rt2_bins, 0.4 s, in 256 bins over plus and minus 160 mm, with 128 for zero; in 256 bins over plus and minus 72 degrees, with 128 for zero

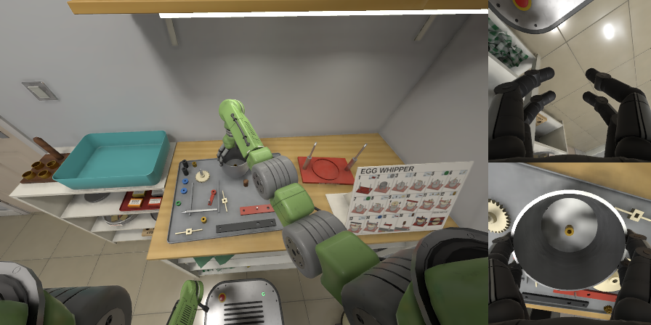R 649 2 976, 0 0 -100, 31 -95 0, 126, tips 19 -74 145, 18 74 146, -18 73 146, -18 -73 146. L 130 255 508, -10 24 -97, -83 51 21, 40, tips 18 28 147, 18 -28 147, -18 -28 147, -18 28 147. Base. Camera 111 -4 1583, 64 -4 -77, -7 -100 0

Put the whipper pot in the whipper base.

0 128 128 136 128 128 128 18 128 128 128 128 128 128 128 128 128 128 128 128 128 128 128 128 128 128 175 128 128 128 128 128 128 128 128 128 128 128 128 128 128 128
